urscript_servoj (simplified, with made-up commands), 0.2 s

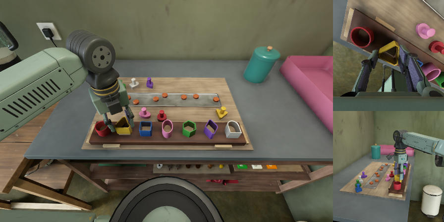R joints -97 105 67 131 64 97 -68, 513 150 904, 0 0 -100, 49 -87 0, 47. Torso joints 571. Base. Head 0 50. Camera 233 0 1296, 65 0 -76, 0 -100 0
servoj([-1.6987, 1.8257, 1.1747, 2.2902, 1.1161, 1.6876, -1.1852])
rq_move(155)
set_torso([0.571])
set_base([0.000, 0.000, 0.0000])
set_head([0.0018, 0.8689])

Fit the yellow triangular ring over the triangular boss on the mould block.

servoj([-1.7003, 1.8200, 1.1858, 2.2948, 1.1269, 1.6826, -1.1842])
rq_move(161)
set_base([0.000, 0.000, -0.0001])
